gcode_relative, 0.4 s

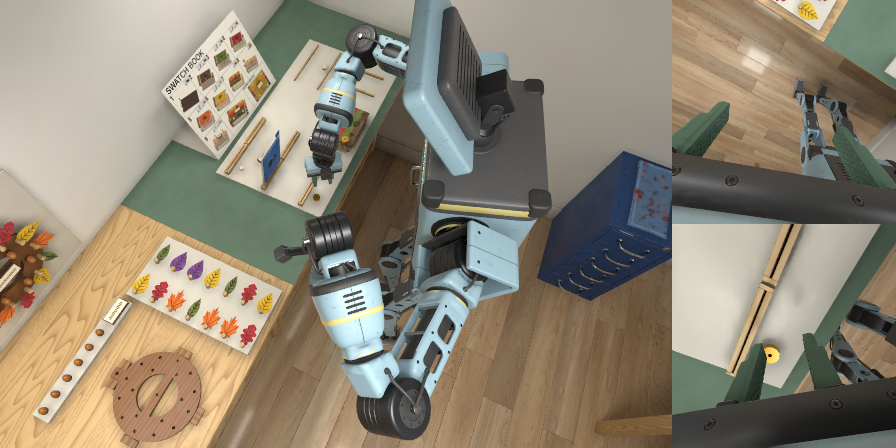R 359 -141 868, 0 0 -100, -92 -39 0, 40. L 283 320 1229, 0 0 -100, 0 -100 0, 110. Base. Camera 260 647 2120, 2 -46 -89, -98 -16 6

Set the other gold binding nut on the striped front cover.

T1 G91 G1 X7.4 Y30.9 Z-2.8 A-0.1 B0.1 C35.4 S39.9
